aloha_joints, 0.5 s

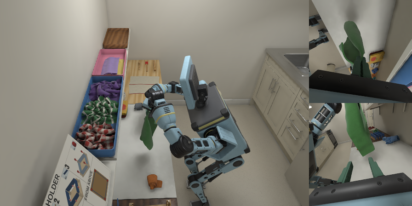R joints 86 58 -47 115 131 -52 -54, 471 -121 209, 1 97 -26, 100 -1 -1, 47. L joints 154 32 -78 92 116 -90 136, 496 78 397, 20 -37 -91, 88 -33 33, 3. Torso joints 313. Base. Camera 532 1171 1348, -5 -78 -62, -100 5 2
[2.682, 0.551, -1.369, 1.604, 2.022, -1.574, 2.369, 0.03, 1.495, 1.007, -0.823, 2.002, 2.285, -0.905, -0.940, 0.43, 0.313, 0.000, 0.000, 0.000]

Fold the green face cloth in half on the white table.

[2.680, 0.553, -1.370, 1.606, 2.022, -1.572, 2.370, 0.04, 1.716, 0.881, -0.903, 1.921, 2.188, -0.957, -0.735, 0.35, 0.314, 0.000, 0.000, 0.000]
